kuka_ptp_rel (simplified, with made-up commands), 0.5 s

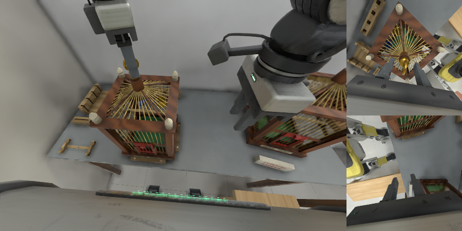R joints 119 45 -94 136 -64 87 0, 269 -132 333, 0 -1 -100, 100 -2 0, 34. L joints 146 30 -128 110 -46 75 172, 370 125 387, 0 -1 -100, -91 -42 0, 52. Torso joints 428. Base. Head 4 55. Camera 112 5 550, 57 4 -82, 7 -100 0

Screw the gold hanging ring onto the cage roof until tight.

R: PTP_REL {A1 0.01, A2 0.05, A3 0.01, A4 0.04, A5 0.01, A6 0.00, A7 0.00}
L: PTP_REL {A1 -0.06, A2 0.08, A3 0.17, A4 -0.03, A5 0.04, A6 0.14, A7 -0.05}
L: GRIP(0.5)
